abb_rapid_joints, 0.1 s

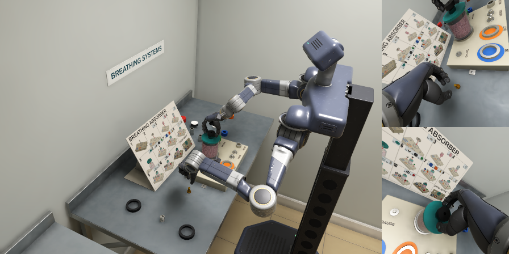R joints 4 79 -85 93 41 -100 94, 483 41 1014, 1 0 -100, 98 -21 0, 48, tips 15 15 124, 24 78 125, 6 79 126, -10 41 66, -22 39 59. L joints 81 65 -89 91 91 -63 -46, 461 317 928, 0 0 -100, -64 77 0, 20, tips 15 -30 124, 24 -64 125, 6 -64 125, -10 -40 66, -21 -39 59. Torso joints 628. Base. Camera 23 1275 1928, 35 -75 -56, -90 -44 3
T_ROB_R: MoveAbsJ [4.0,78.7,-84.5,92.6,41.4,-100.3,94.4], vmax, fine, tool0;
T_ROB_R: g_MoveTo 48.2;
T_ROB_R: Set_thumb [15.0,15.3,124.3];
T_ROB_R: Set_index [24.0,78.0,125.5];
T_ROB_R: Set_middle [6.5,79.0,125.8];
T_ROB_R: Set_ring [-10.1,40.6,65.7];
T_ROB_R: Set_little [-21.7,39.1,59.0];
T_ROB_L: MoveAbsJ [80.6,65.4,-89.3,90.9,91.2,-63.4,-46.1], vmax, fine, tool0;
T_ROB_L: g_MoveTo 19.5;
T_ROB_L: Set_thumb [14.8,-29.7,124.2];
T_ROB_L: Set_index [23.9,-64.4,125.1];
T_ROB_L: Set_middle [6.3,-64.2,125.1];
T_ROB_L: Set_ring [-9.9,-40.0,66.0];
T_ROB_L: Set_little [-21.3,-39.2,59.4];
Set_torso [627.6];
Set_base [0.0,0.0,0.0];

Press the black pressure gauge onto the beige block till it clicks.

T_ROB_R: MoveAbsJ [3.7,79.1,-84.0,92.5,41.8,-101.1,94.6], vmax, fine, tool0;
T_ROB_R: g_MoveTo 47.9;
T_ROB_R: Set_thumb [14.9,14.9,124.3];
T_ROB_R: Set_index [24.0,77.9,125.5];
T_ROB_R: Set_middle [6.4,78.8,125.8];
T_ROB_R: Set_ring [-10.1,40.6,65.6];
T_ROB_R: Set_little [-21.6,39.1,59.5];
T_ROB_L: Set_thumb [14.8,-29.5,124.2];
T_ROB_L: Set_index [23.9,-64.5,125.1];
T_ROB_L: Set_middle [6.3,-64.4,125.2];
T_ROB_L: Set_ring [-9.9,-40.0,66.1];
T_ROB_L: Set_little [-21.1,-39.2,60.0];
Set_base [-0.2,0.0,0.0];
